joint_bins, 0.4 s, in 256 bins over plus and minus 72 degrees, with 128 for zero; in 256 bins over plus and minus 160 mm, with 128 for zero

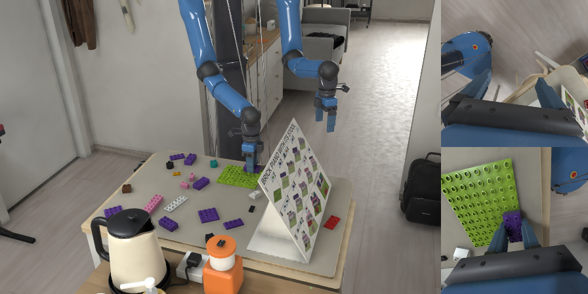R joints -15 15 66 0 -81 -37, 500 -102 33, 1 0 -100, -79 61 -1, 30. L joints 0 8 98 0 -105 -93, 479 216 157, 1 0 -100, 100 -5 1, 94. Torso joints 818. Base. Camera 1867 -563 938, -85 21 -49, 27 96 -6

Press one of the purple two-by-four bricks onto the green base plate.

128 125 136 128 124 128 124 128 127 130 128 128 128 255 128 128 128 128
